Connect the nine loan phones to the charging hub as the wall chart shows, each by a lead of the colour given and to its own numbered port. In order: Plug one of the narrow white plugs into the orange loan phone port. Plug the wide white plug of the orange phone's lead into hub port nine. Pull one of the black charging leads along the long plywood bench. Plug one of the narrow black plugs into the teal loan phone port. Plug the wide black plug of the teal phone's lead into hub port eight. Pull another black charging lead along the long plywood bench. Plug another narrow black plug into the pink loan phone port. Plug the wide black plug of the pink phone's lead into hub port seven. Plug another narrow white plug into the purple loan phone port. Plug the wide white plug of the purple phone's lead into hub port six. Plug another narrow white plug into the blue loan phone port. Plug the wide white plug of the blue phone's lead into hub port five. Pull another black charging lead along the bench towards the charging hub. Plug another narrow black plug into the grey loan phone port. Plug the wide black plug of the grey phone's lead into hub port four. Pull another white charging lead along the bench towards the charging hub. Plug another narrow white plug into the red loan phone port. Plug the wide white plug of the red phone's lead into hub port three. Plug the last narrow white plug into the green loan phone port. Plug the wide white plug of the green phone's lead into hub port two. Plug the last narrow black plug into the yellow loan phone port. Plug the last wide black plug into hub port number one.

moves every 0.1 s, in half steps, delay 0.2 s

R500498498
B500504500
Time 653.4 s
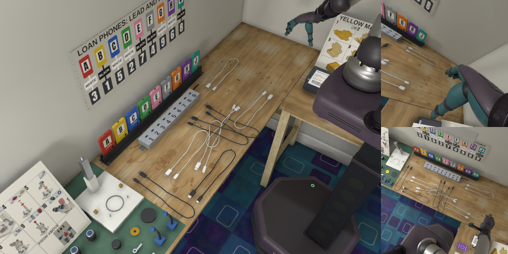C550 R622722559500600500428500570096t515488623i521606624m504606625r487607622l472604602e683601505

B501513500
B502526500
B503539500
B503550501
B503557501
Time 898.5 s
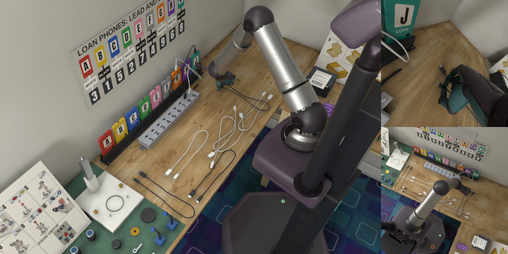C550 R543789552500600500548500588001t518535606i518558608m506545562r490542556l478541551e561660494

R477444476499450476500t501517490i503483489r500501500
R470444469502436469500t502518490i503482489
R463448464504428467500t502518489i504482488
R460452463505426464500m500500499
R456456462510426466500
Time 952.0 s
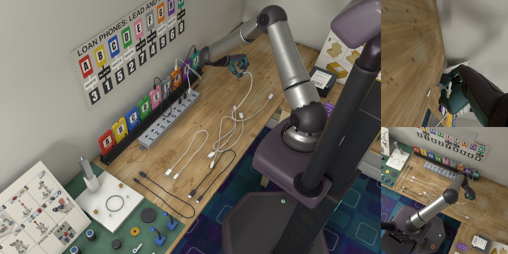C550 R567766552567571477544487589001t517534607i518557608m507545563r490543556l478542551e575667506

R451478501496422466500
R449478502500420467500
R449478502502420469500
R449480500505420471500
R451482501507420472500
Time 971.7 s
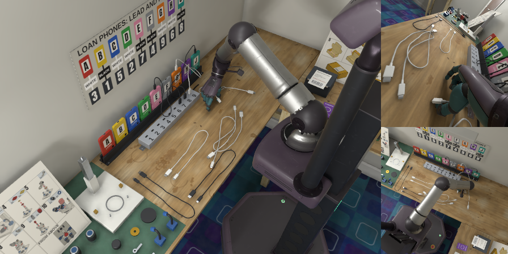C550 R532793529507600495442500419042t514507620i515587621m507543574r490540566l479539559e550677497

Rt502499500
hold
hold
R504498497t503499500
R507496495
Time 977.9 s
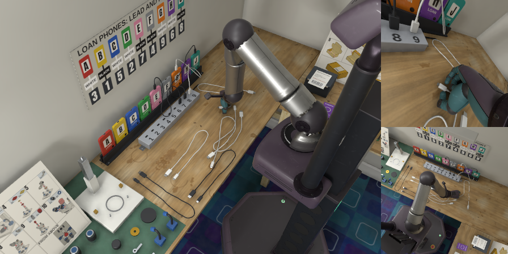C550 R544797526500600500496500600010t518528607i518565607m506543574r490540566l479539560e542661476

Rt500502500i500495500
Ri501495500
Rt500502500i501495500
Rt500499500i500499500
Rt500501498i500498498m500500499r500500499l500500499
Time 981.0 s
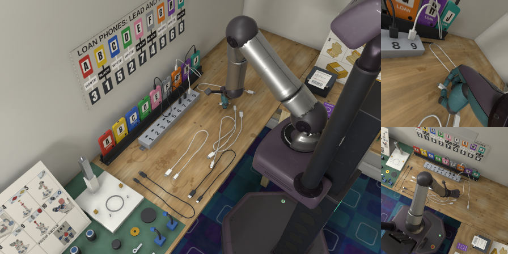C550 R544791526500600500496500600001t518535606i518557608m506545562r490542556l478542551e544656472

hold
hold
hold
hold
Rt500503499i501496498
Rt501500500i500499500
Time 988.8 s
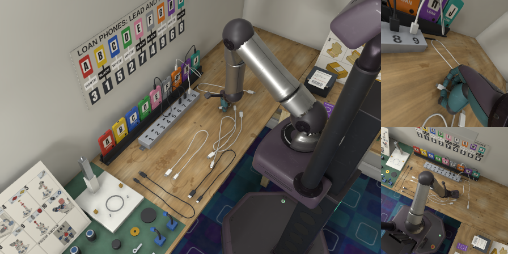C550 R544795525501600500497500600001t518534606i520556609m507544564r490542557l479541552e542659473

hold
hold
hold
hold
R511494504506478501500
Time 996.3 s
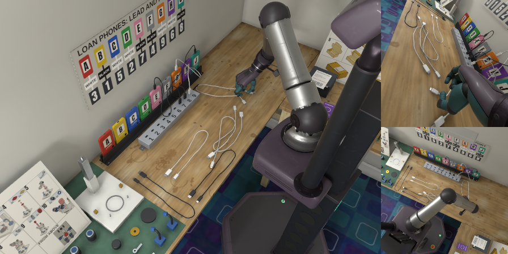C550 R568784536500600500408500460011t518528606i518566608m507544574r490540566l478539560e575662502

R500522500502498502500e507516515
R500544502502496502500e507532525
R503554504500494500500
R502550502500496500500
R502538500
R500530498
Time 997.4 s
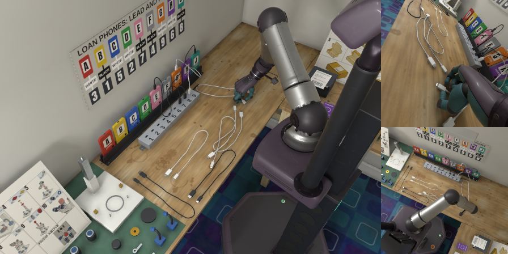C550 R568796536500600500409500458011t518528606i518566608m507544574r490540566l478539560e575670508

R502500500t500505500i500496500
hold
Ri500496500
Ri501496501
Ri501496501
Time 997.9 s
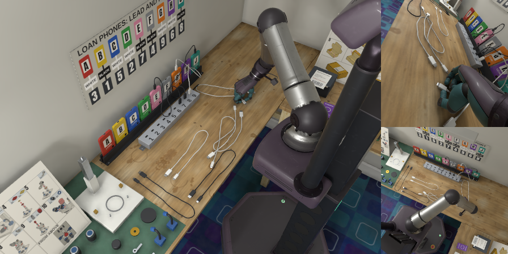C550 R568797536500600500409500458006t518532606i518563607m507544574r490540566l478539560e575671508

Rt500501500i501496500
Rt500503500i500495500
Rt500501500i499500500
Rt500501499i500498499m500500499l501500499
Rt501504497i501496497m500500497r500500497l501500497
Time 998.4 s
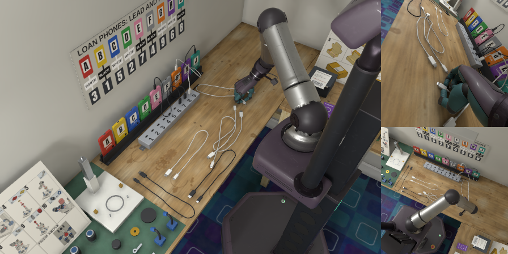C550 R567797536500600500409500458001t518534607i519558608m507544574r490540566l478539560e575671508

Rt501507496i502493496
R502496498i501494497m500500497r500500497
R502490498t500507497i501493497m500500497r500500497l501501497
R502480498m500500497
R500470498m500500497r500500497
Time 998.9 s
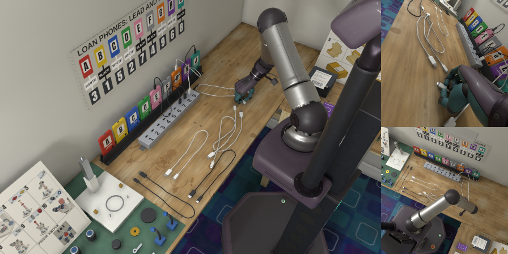C550 R568797536500600500409500458001t518535605i519558607m507544570r490540563l479539557e575671508

R500462498m500500497r500501497l500500498
R500458498
R500468498m500500497r500501497l500500498
hold
hold
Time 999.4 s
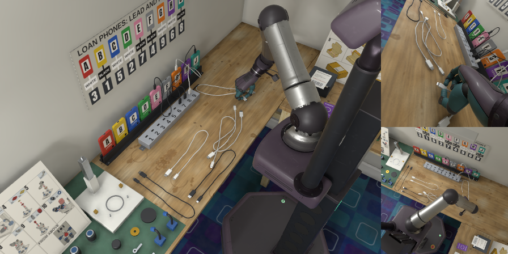C550 R568790536500600500409500458001t518535606i519558607m507544566r490541558l479540553e575667506

R502496500m500501498r500501499l500501499
hold
hold
R490472502509494502500t501512494i502488494m500500501r499501500l500501500
R475446507520486506500t502517491i503484490m500500501
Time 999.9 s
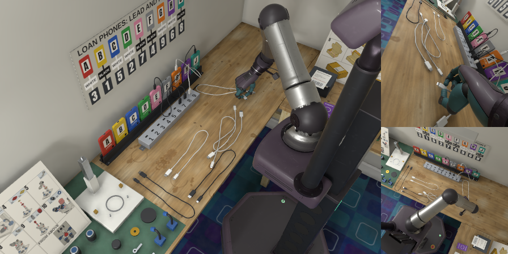C550 R568789536500600500409500458001t518535606i519558607m507545563r490542556l478541551e575665505

R454422513535474514500t502517490i503483489
R437414520546466518500t503519489m500500499r500501499
R421412525553460522500i503482488
R412414529558456526500e517440450
R406418532559454529500
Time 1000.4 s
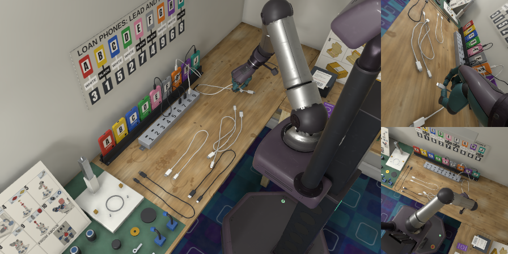C550 R560777540491598519416503446001t518535606i520557608m507545563r490543556l478542551e575656498

R405422535557454534500
R403424537556456536500
R399426538554458538500
R397430538553460541500
R396432540551464541500
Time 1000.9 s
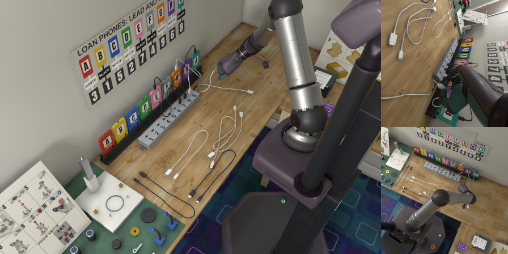C550 R539760548461579548435513425001t518535606i519557608m507545563r490543556l478542551e578647490

R394438543549470542500
R391440545547476542500
R391448545545482542500
R393458545542484539500
R400472544534488530500
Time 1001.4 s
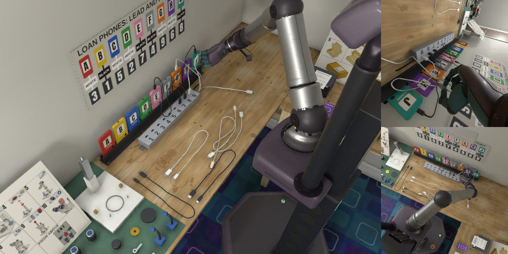C550 R516746557431544557448524418001t518535606i519557608m507545563r490543556l478542551e580648493

R410486542525490522500
R430500536515494513500
R446510529
R468510516
R485508507
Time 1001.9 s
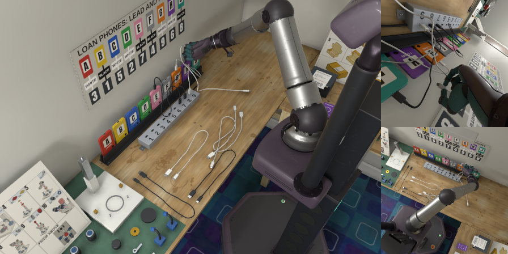C550 R497741566421520558449531420001t518535606i519557608m507545563r490543556l478542551e577657500

R496502503
hold
hold
hold
hold
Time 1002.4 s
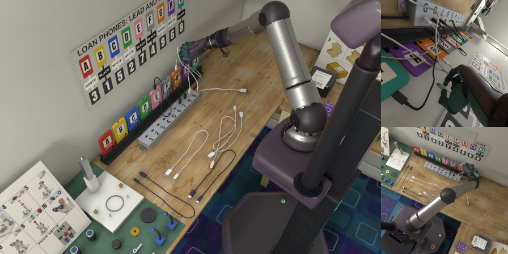C550 R494743568421519558449531420001t518535606i519557608m507545563r490543556l478542551e575661502

hold
hold
R500510498
R500524498
R500534498e501524516
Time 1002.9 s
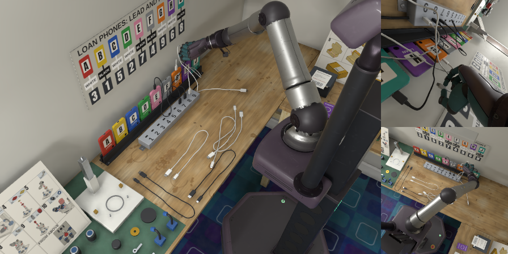C550 R494743568421519558449531420001t518535606i519557608m507545563r490543556l478542551e575661502

R502536498
R506532497
R507524495
R511516492
R512510490
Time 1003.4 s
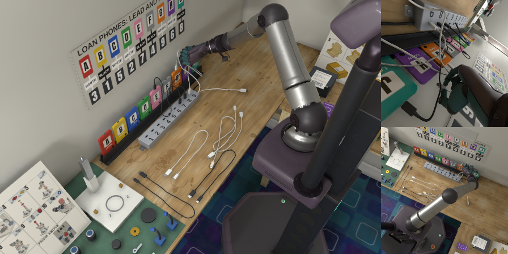C550 R494749568421519558449531420001t518535606i519557608m507545563r490543556l478542551e575664504

R513506491
R509502492
hold
R504498497
hold
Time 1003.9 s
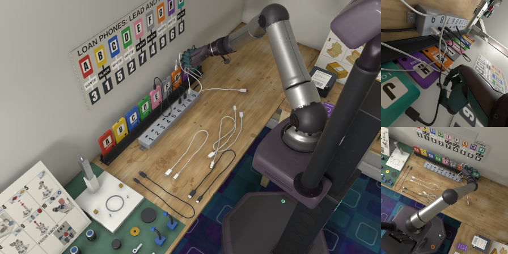C550 R496751567421519558449531420001t518535606i519557608m507545563r490543556l478542551e576665505

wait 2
R502500498492504502500
R502502498486506503500
R502504498
R502506500492504502500
R502506500
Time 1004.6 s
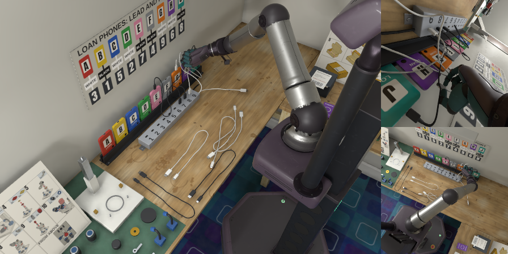C550 R496752566422521558447527420001t518535606i519557608m507545563r490543556l478542551e576665505

R502506500
R502506498
R500508498
hold
hold
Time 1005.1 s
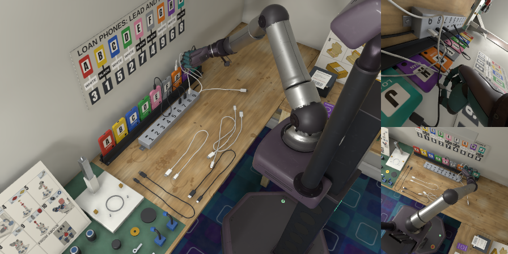C550 R496753567422522559446525420001t517535606i519557608m507545563r490543556l478542551e576666505

hold
hold
hold
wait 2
R506502497501496516500
R510502498500492533500
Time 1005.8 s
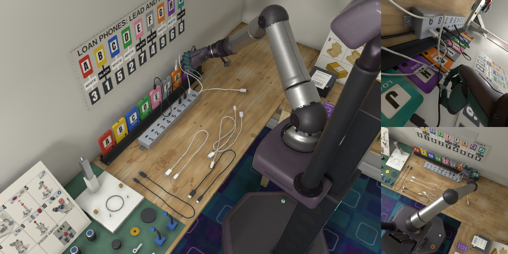C550 R496754567422522559446525420001t517535606i519557608m507545563r490543556l478542551e576666506

R512502498496494542500
R512502500492498542500
R510504500485504538500
R509504502480504534500
R509506502475498529500
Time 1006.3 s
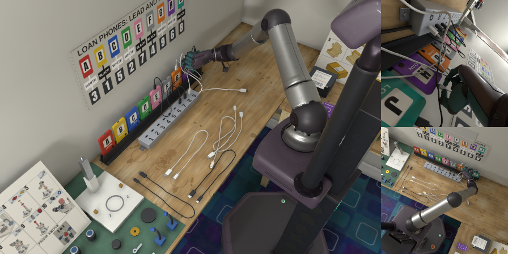C550 R497753567418506556444512418001t516535606i519557608m507545563r490543556l478542551e580673511

R507508505472488526500
R507508505474480521500
R507510503477478517500
R504510499488488510500
R503510495499502504500
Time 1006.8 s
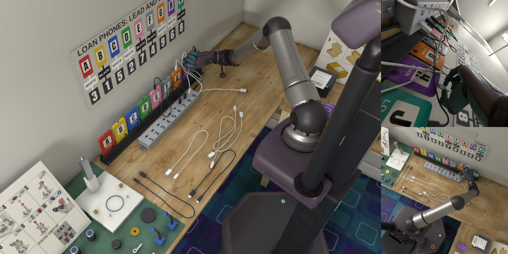C550 R498753568414500552449487415001t516535606i519557609m507545563r490543556l478542551e584684516

R501510494512516498500
R498510490519522492500e507474495
R498510492515512491500
R501508496505496493500
hold
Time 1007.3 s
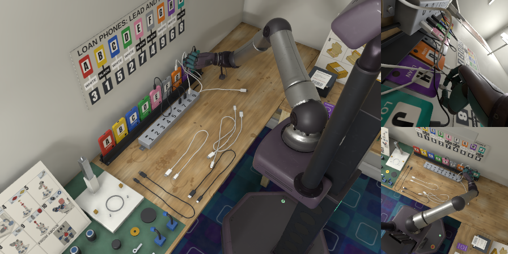C550 R498754567417497555445489417001t515535606i519557609m507545563r490543556l478542551e584686517

hold
hold
hold
R504508497498502500500
R504506499496506503500
R504506499493500505500
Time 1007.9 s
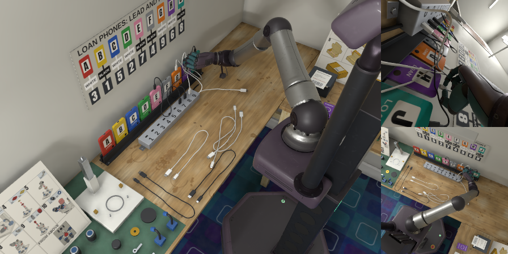C550 R498754567415499553448491415001t515535606i519557609m507545563r490543556l478542551e585685517

R506506501493492505500
R504508501494484503500
R504508501496482501500
R504508499498492500500
R504510497500506500500
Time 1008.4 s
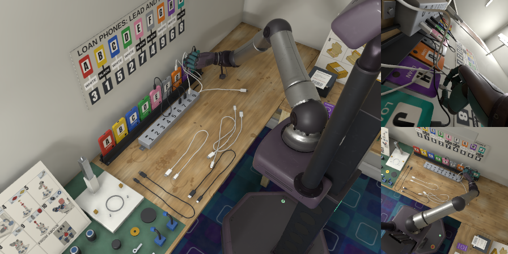C550 R498754568414498551450486414001t515535606i519557609m507545563r490543556l478542551e585687517

R501510496502520498500
R501510496503524495500
R501510496505512495500
R503510495505498495500
R504510497504492497500
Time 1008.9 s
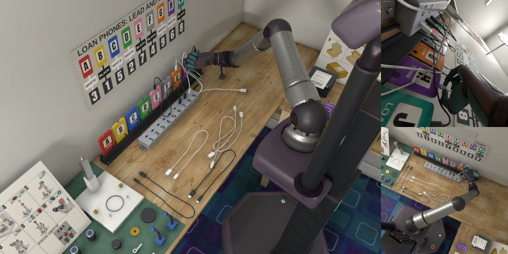C550 R498754568416498554447486416001t515536606i519557609m507545563r490543556l478542551e585686517

hold
hold
R502510498500498498500
hold
R502508498
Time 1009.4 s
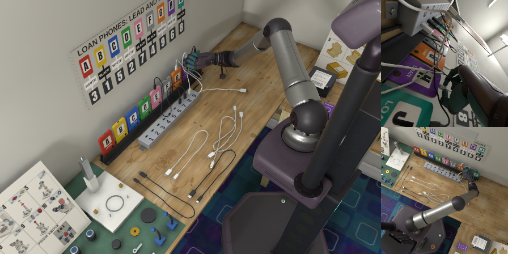C550 R498754567415498553448489415001t515536606i519557609m507545563r490543556l478542551e585686517

hold
hold
hold
hold
hold
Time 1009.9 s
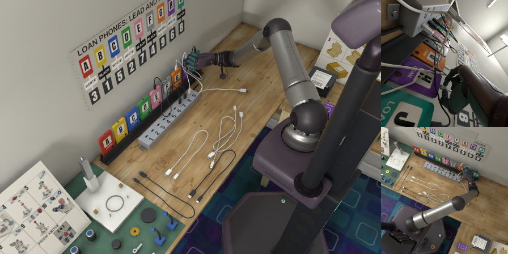C550 R498755567415499552448489415001t515536606i519557609m507545563r490543556l478542551e584686517

hold
hold
hold
hold
hold
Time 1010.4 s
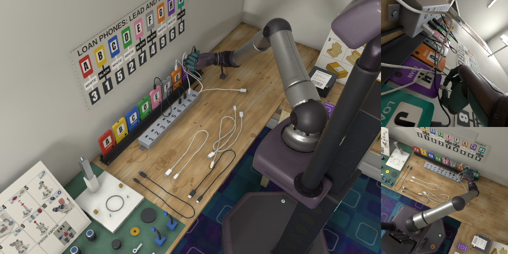C550 R499755567415499552448489415000t515536606i519557609m507545563r490543556l478542551e585686517

hold
R499500496t505517490i503482488m500500501
R499496496500500502500t504510495i501490493m500499504r500499502l501499502
Rt503500499i500501497m500498508r500498506l501499503
R497492496500500500500t503494501i499507499m500500506l500498505
R496484499495502487500t503493502m500500504r500499504l500499503
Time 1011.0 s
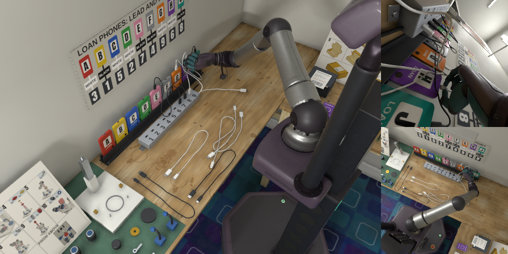C550 R499755567415499552448489415000t515535606i518557609m507544565r490542557l478541552e585686517

R493474503490506471500t502494501i499506501m500500502r500500502
R493468505488508460500t501496500i500502500m499500504r500500502l500500502
R493470505485508456500r500500502
R497480505490506467500t500500499r500500502
R498488502494504481500t500502500i500499500m500500501r500500502l501500502
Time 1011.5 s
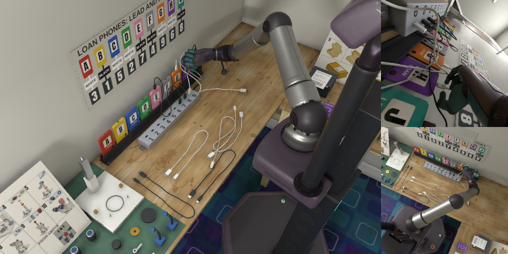C550 R497752568417514554444493417011t518528607i518565608m506543573r490541563l478540557e583678514

Rt499502500
Rr500499501
Rr500499501
hold
hold
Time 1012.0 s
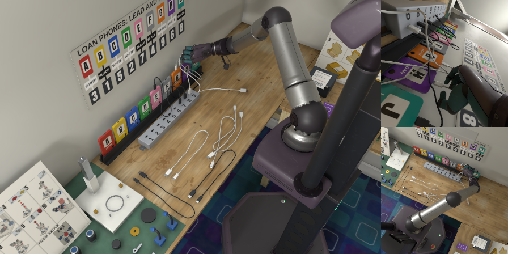C550 R497750568421526555442497419009t517529606i518564608m506543574r490540566l479539559e580670509

hold
R500498498496500503500t500505500i500495500
R499498496493500505500
R499498496491500506500i500495500
R499498496491500508500i501495500
R502498498491500508500t500501500i501495500
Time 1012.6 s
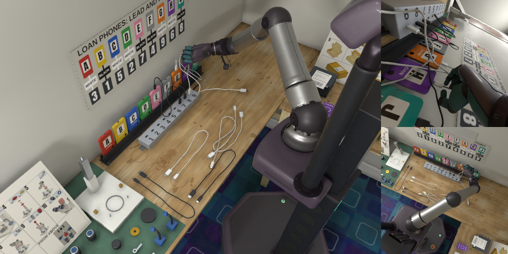C550 R497750568420526555442494419003t517534607i518560608m506543574r490540566l479539559e580671510

R502500498489500508500t500501500i501495500
R504502501489500508500t500502500i500495500
R504502501489500506500t500503500i500495499
R505504503t500503500i500495499
R504506501496500503500t500504500i501495499
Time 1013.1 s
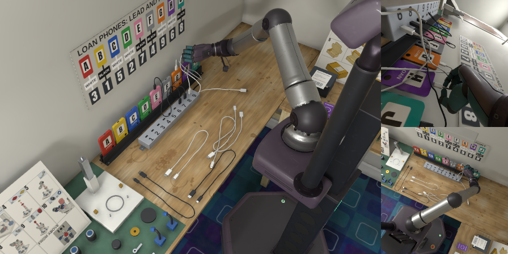C550 R497750568419525553443485419000t517536607i519554608m506543574r490540566l479539559e581673511

R504508501t500504499i501495498
R502512502t501505499
R502514498t501501499i500499498
R499516496t502503498i501496497r500500499
R501518496t502506497i501493496m500500497r500500497l500500498
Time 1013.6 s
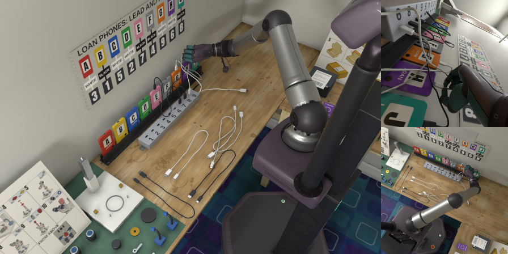C550 R497751569419525552443482420000t516538607i519553609m506543574r490540566l479539559e581675512

R504520497t503507496i502491495
Rt503506497m500500497r500500497l501500497
Rm500500497r500500497
R504510499m500500497r500500497l501501498
R504504499m500500497r500500497l500500498
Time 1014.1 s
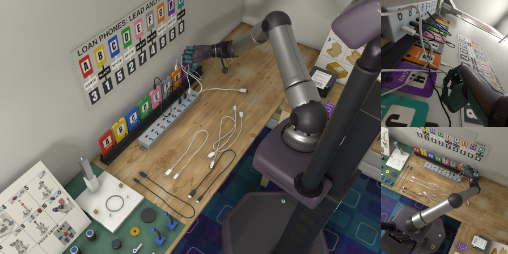C550 R497752569418525552443482420000t517541605i521551608m506544571r490540563l479540557e581676512

R504502499m500500497r500500497l500500498
Rm500500497l500500498
Rm500500497r500501498l500501498
Rm500500497r500501498l500501498
Rm500501498
